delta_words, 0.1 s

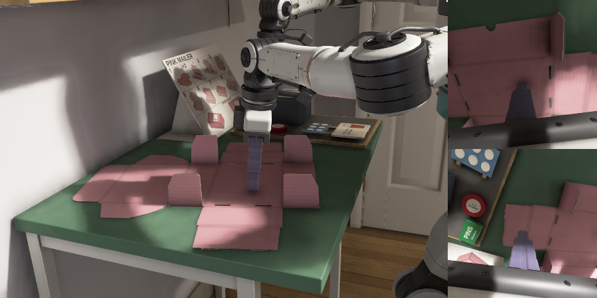R 77 310 1120, -16 99 -7, -14 -9 -99, 0. L 40 378 858, -9 99 11, -9 10 -99, 0. Camera 1200, -2 33 94, 100 5 0

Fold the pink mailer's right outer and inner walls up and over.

R left 14 down 18 away 43 tipaway 3 ccw 1 tipleft 1 L down 14 tipleft 1 open 1
